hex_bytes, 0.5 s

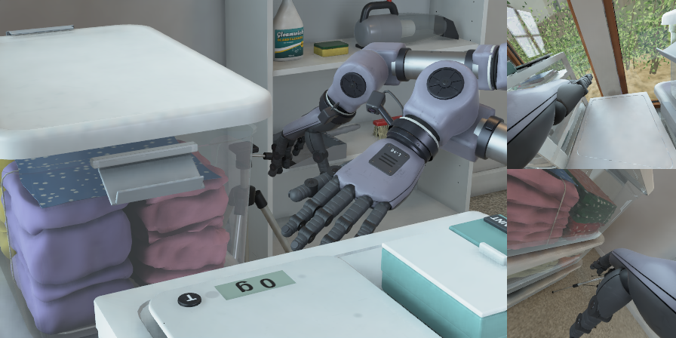R 82 555 1394, 0 100 0, -78 0 63, 96, tips 15 -12 123, 26 105 124, 5 106 125, -16 106 122, -40 102 103. L 94 451 929, -35 94 4, 59 19 78, 29, tips 56 -103 74, 30 -140 101, 5 -154 102, -20 -145 98, -44 -122 85. Base. Camera 1333, 0 36 93, 100 1 0

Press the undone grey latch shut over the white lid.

8008008008008008000008008008008008008008008008008008008008008008009758268D2902913B9BB4E7E67EB801800800800800800800800800800800800800800800800
